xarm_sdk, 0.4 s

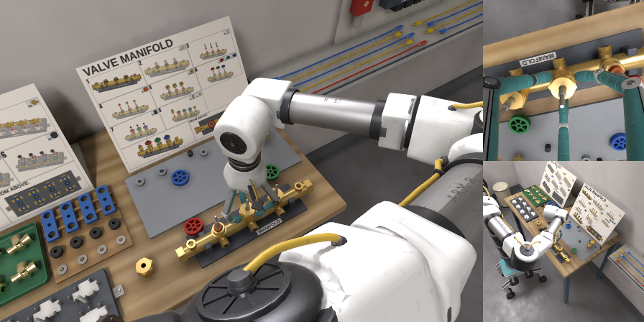R 349 -323 70, 0 0 -100, 60 80 0, 39, tips 0 -26 199, 22 13 200, -23 14 199. Base. Camera 10 -193 769, 55 -20 -81, -38 -92 -3
arm.set_servo_cartesian([348.6, -323.2, 70.0, -179.8, 0.2, 143.1])
arm.set_gripper_position(191)
arm.move_thumb(0.0, -25.8, 199.4)
arm.move_index(22.2, 12.6, 199.5)
arm.move_middle(-23.1, 13.6, 199.3)
base.move(0.0, 0.0, 0.0)

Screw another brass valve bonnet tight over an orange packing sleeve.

arm.set_servo_cartesian([348.0, -323.4, 69.8, -179.9, 0.2, 144.6])
arm.set_gripper_position(225)
arm.move_thumb(0.0, -30.4, 199.4)
arm.move_index(25.2, 14.3, 199.5)
arm.move_middle(-26.1, 15.5, 199.2)
